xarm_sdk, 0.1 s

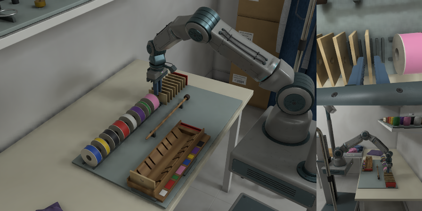R 663 -26 75, 0 0 -100, -11 99 0, 17. Base. Camera -146 1001 897, 51 -65 -57, -79 -61 -2
arm.set_servo_cartesian([663.3, -25.8, 75.3, 179.8, 0.0, -173.9])
arm.set_gripper_position(133)
base.move(0.0, 0.0, 0.0)

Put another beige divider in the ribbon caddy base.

arm.set_servo_cartesian([662.8, -24.4, 63.9, 179.9, -0.3, -174.0])
